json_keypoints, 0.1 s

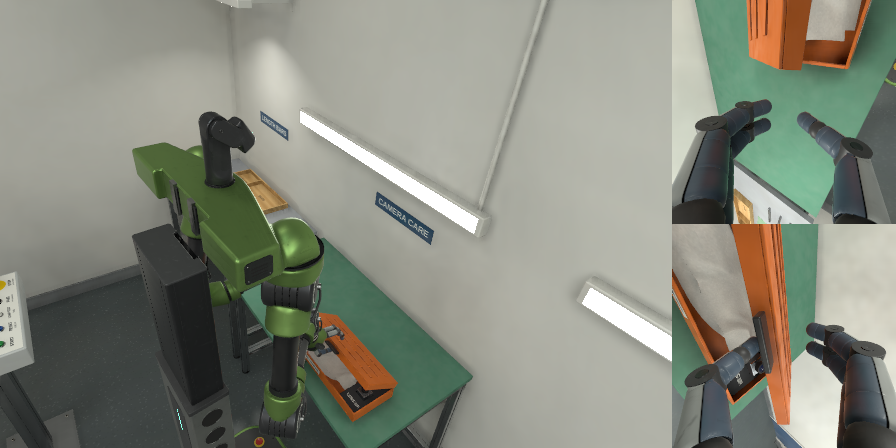R 377 -71 1000, 76 -6 -64, 64 -5 77, 49, tips 0 -34 146, 12 32 147, -12 32 146. L 390 177 991, 52 -4 -86, -85 7 -52, 28, tips 0 23 146, 12 -22 147, -12 -22 146. Base. Camera -329 -810 2225, 55 61 -56, 77 -63 7
{"right": {"points": [285.5, -63.3, 1077.3, 355.2, -69.4, 973.9, 399.3, -72.7, 1026.8], "thumb": [0.0, -33.8, 145.5], "index": [11.5, 32.4, 146.6], "middle": [-11.5, 32.1, 146.5]}, "left": {"points": [327.9, 181.4, 1094.0, 369.2, 178.6, 978.8, 410.2, 175.3, 1003.6], "thumb": [0.0, 23.3, 145.5], "index": [11.5, -21.8, 146.7], "middle": [-11.5, -21.8, 146.5]}, "base": [0.0, 0.0, 0.000]}

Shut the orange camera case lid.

{"right": {"points": [246.9, -61.0, 1014.5, 326.9, -67.0, 919.1, 364.9, -70.0, 975.1], "thumb": [0.0, -32.8, 145.4], "index": [11.5, 32.2, 146.6], "middle": [-11.5, 31.8, 146.4]}, "left": {"points": [328.2, 181.6, 1093.9, 369.5, 178.8, 978.8, 410.4, 175.4, 1003.5], "thumb": [0.0, 23.2, 145.6], "index": [11.5, -22.3, 146.7], "middle": [-11.5, -21.8, 146.4]}, "base": [0.0, -0.1, 0.000]}
